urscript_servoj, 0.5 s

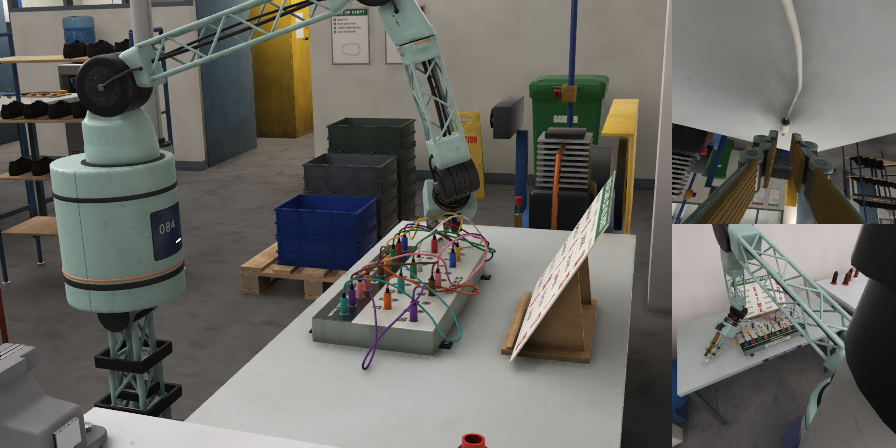R joints -12 67 97 72 60 17, 699 423 49, -29 78 -55, -93 -36 -1, 21. Torso joints 235. Base. Camera 1190 -1620 633, -35 90 -26, 94 35 -4
servoj([-0.2058, 1.1674, 1.7014, 1.2488, 1.0479, 0.3036])
rq_move(225)
set_torso([0.235])
set_base([0.000, 0.000, 0.0000])

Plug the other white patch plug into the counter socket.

servoj([-0.1999, 1.2237, 1.6696, 1.2773, 1.0959, 0.2763])
set_base([0.000, 0.000, 0.0004])
